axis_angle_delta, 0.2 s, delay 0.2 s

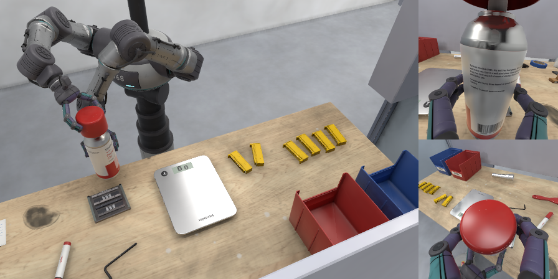R 413 120 245, 17 80 -57, 98 -21 0, 58, tips 0 -35 96, 8 35 97, -8 35 97. L 409 117 129, 72 69 -10, 69 -72 0, 59, tips 0 36 96, 8 -34 97, -8 -34 97. Camera 838 591 785, -63 -26 -73, -38 93 0

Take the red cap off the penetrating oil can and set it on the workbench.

right position: 0.0 0.0 1.5; gripper: 4.4; thumb: 0.0 4.1 -1.4; index: 0.0 -3.6 -0.9; middle: 0.0 -3.6 -0.9
left position: 0.0 0.0 0.1; gripper: 4.4; thumb: 0.0 -4.1 -1.4; index: 0.0 3.5 -0.9; middle: 0.0 3.5 -0.9
